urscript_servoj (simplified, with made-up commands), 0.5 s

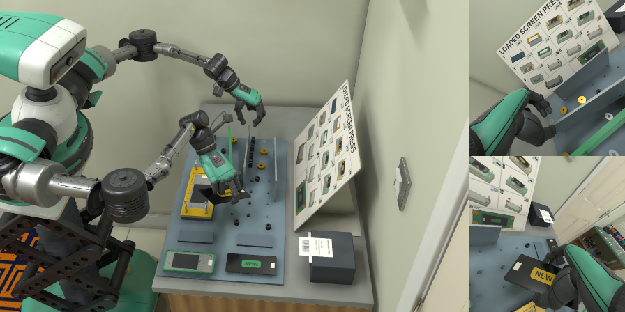R joints 101 16 -96 95 59 -104 121, 539 -21 116, 1 0 -100, 71 -70 1, 61, tips 15 7 124, 24 81 125, 6 86 125, -10 40 61, -21 40 55. L joints 78 67 -66 107 60 -68 42, 580 288 136, -1 0 -100, -100 0 1, 22, tips 15 -29 124, 23 -66 125, 6 -66 125, -10 -41 66, -21 -40 59. Torso joints 220. Base. Camera 680 -966 1080, -9 75 -66, 99 10 -2
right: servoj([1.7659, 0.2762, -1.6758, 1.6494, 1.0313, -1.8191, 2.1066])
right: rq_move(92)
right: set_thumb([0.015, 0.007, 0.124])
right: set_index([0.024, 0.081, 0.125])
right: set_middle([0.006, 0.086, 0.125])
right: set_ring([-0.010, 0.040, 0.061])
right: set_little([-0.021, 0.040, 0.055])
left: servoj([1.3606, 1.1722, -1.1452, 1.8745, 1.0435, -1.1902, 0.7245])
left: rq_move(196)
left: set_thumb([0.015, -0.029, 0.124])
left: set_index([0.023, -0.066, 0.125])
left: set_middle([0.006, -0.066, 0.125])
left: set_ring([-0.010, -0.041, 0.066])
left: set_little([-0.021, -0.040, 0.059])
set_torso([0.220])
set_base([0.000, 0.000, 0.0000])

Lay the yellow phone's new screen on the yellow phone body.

right: servoj([1.7887, 0.2897, -1.7039, 1.9673, 0.9376, -1.6110, 1.8425])
right: rq_move(131)
right: set_thumb([0.015, 0.013, 0.124])
right: set_index([0.024, 0.080, 0.125])
right: set_middle([0.006, 0.081, 0.125])
right: set_ring([-0.010, 0.041, 0.059])
right: set_little([-0.021, 0.041, 0.053])
left: servoj([1.3597, 1.1717, -1.1461, 1.8744, 1.0416, -1.1894, 0.7256])
left: rq_move(195)
left: set_ring([-0.010, -0.041, 0.065])
left: set_little([-0.022, -0.040, 0.059])
